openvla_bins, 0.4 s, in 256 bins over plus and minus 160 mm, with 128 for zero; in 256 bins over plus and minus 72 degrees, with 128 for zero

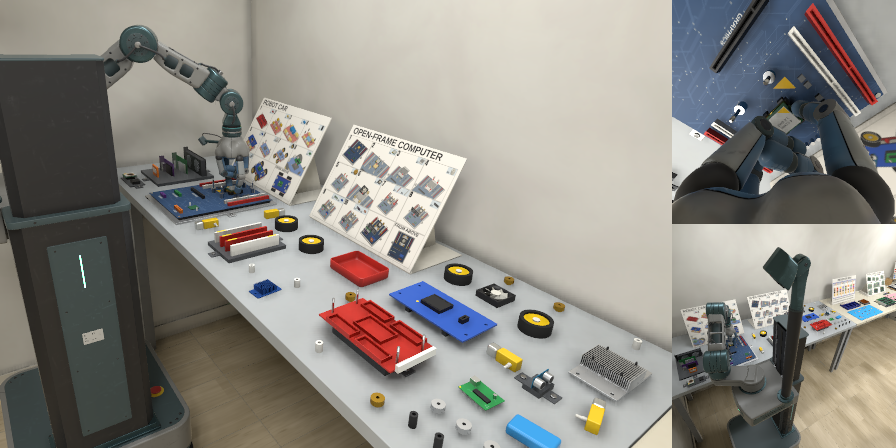R -329 -127 1597, -5 92 38, 80 -19 57, 0, tips 0 24 126, 27 0 162, 0 -17 94, -28 0 162. Base. Camera 558, 5 -92 -39

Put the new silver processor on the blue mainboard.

128 130 129 128 128 128 0 128 128 128 128 128 128 128 128 128 128 128 128 128 128 128
